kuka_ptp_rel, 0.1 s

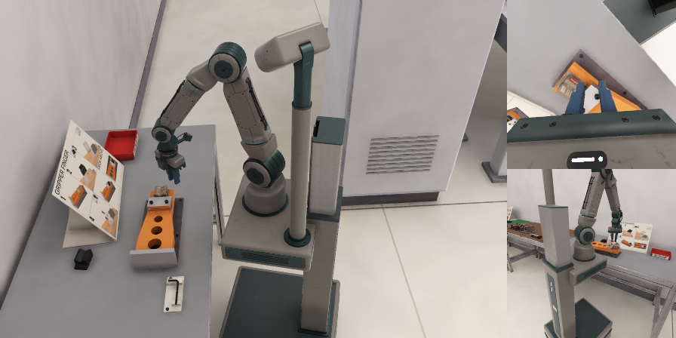R joints 20 11 19 134 -7 36 125, 399 -10 157, -1 -1 -100, -87 50 0, 22. Torso joints 545. Base. Camera -200 1219 1356, 18 -73 -66, -98 -21 -4

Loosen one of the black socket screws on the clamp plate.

PTP_REL {A1 -1.22, A2 1.46, A3 0.65, A4 -1.16, A5 -1.06, A6 -0.11, A7 2.82}
